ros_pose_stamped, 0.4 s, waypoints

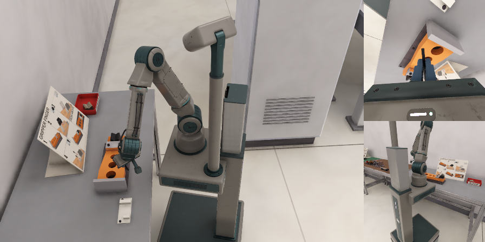R 319 230 164, 36 -29 -89, 63 78 0, 5. Base. Camera -200 1219 1356, 18 -73 -66, -98 -21 -4
pose: {position: {x: 0.3193, y: 0.2300, z: 0.1642}, orientation: {x: 0.323, y: 0.916, z: -0.080, w: 0.226}}
gripper: {position: 0.0054}
base: {forward: 0.0000, left: 0.0000, turn_left: 0.000}

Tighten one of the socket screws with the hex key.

pose: {position: {x: 0.3443, y: 0.1379, z: 0.1670}, orientation: {x: 0.028, y: 0.923, z: -0.361, w: 0.130}}
gripper: {position: 0.0000}
